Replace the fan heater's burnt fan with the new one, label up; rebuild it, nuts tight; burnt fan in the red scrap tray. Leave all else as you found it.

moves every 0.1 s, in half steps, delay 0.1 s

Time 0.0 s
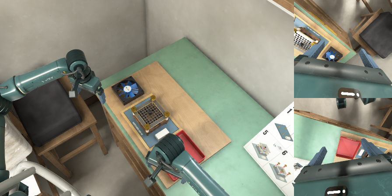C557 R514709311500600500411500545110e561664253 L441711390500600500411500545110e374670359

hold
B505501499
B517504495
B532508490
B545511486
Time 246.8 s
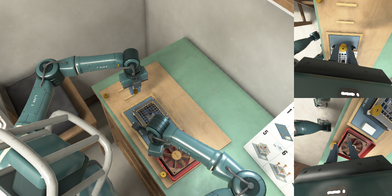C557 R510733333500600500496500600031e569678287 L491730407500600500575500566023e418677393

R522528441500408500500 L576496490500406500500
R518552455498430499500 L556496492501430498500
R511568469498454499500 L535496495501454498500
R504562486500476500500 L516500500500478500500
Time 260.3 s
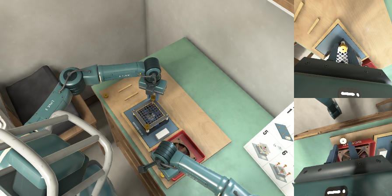C557 R513749323500600500443500582031e572688276 L504740406500600500599500485029e431683389

L501500498498378499500
L500500500498378499500
L499500502498378499500
L500500500500382500500
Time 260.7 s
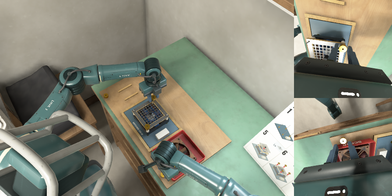C557 R513749323500600500443500582031e572688276 L504740406501600500573500568029e431682389

L500500500500396500500
L500498500498416499489
L500498500498450499500
L500500500
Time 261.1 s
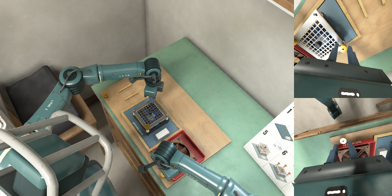C557 R513749323500600500443500582031e572688276 L504740406501600500520500598022e431682389

hold
hold
hold
L500500500502534501500
L500500500502568501500
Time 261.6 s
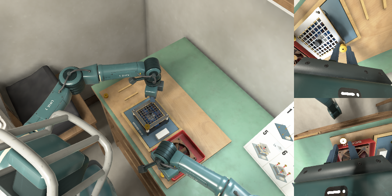C557 R513749323500600500443500582031e572688276 L504740406500600500529500596022e431682389

L500500500502596501500
L500500500502612501500
L500500500502620501500
L500500500502622501500
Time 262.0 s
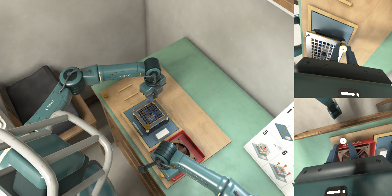C557 R513749323500600500443500582031e572688276 L504740406500600500593500537022e431683389

L500500500502622501500
L500500500500622500500
L500500500500622500500
L500500500500620500500
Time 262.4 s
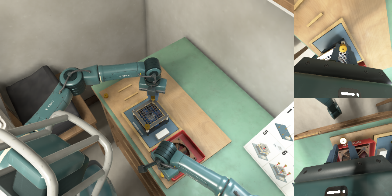C557 R513749323500600500443500582031e572688276 L504740406500600500592500461022e431683389

L500500500502622501500
L500500500503622499500
L500500500501622498500
L500500500500622500500
